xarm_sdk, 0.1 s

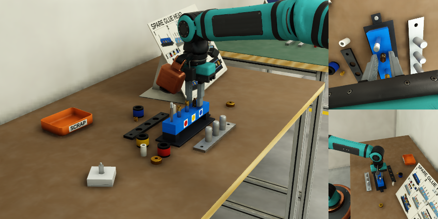R 513 -332 78, 0 0 -100, -97 24 0, 25. Camera 205 878 573, 29 -87 -39, -95 -31 -1
arm.set_servo_cartesian([512.7, -332.0, 78.2, -180.0, 0.1, -103.7])
arm.set_gripper_position(193)

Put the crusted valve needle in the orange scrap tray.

arm.set_servo_cartesian([512.9, -332.5, 78.0, -180.0, 0.1, -103.7])
arm.set_gripper_position(0)
